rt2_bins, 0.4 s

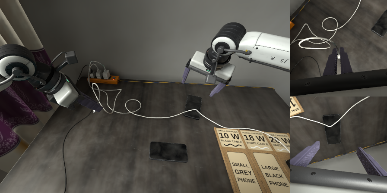R 613 -180 157, 40 -4 -92, 43 89 15, 116. L 467 213 152, 33 -33 -88, -70 -71 0, 10. Base. Head 5 44. Camera 152 7 525, 72 6 -69, 9 -100 0

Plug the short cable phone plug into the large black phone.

0 141 114 79 98 131 158 23 128 128 128 128 128 128 255 128 128 128 128 128
